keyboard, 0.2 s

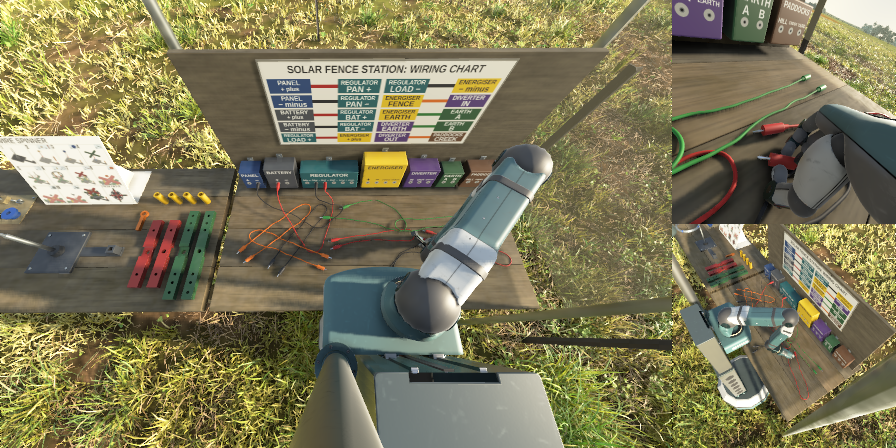R 385 903 356, -15 94 31, 90 0 43, 5, tips 18 31 105, 19 59 106, 6 43 73. Base. Head 0 64. Camera 899, 0 90 44, 100 0 0

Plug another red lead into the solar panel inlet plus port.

> x5 thumb 2 12 -7 index 2 -11 -7 middle 0 0 -1
